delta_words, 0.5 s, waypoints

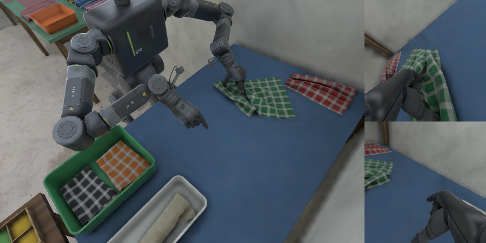R -24 636 499, 17 97 19, 75 0 -66, 69, tips 15 -11 123, 15 104 124, 6 44 74, -10 40 66, -22 39 60. L 180 728 750, 0 100 0, -77 0 64, 67, tips 17 8 124, 15 -104 124, 6 -44 74, -10 -40 66, -22 -39 60. Base. Camera 740, -9 79 61, 99 12 0

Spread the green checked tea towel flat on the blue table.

R right 0t500500500i500500500m499500500r500500499l501500500 L right 2 down 2 away 18 tipaway 0 close 3t498498500i500501501m500500499r500500500l500500500 B500500500
